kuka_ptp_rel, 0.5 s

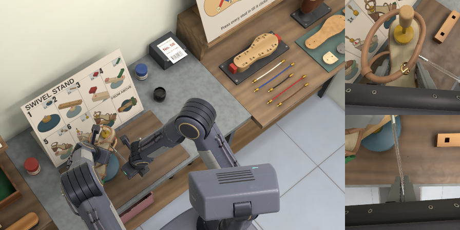R joints -33 46 -11 115 -37 23 55, 413 -45 913, 17 1 -99, 7 -100 0, 5. L joints -20 52 -12 96 37 20 98, 545 8 927, 26 -43 -86, -86 -52 0, 51. Torso joints 589. Base. Camera -161 325 2590, 35 -32 -88, -62 -78 4

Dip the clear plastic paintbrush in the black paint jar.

R: PTP_REL {A1 -0.72, A2 -0.45, A3 -1.10, A4 1.99, A5 -0.64, A6 -1.59, A7 0.80}
R: GRIP(0.0)
L: GRIP(33.4)
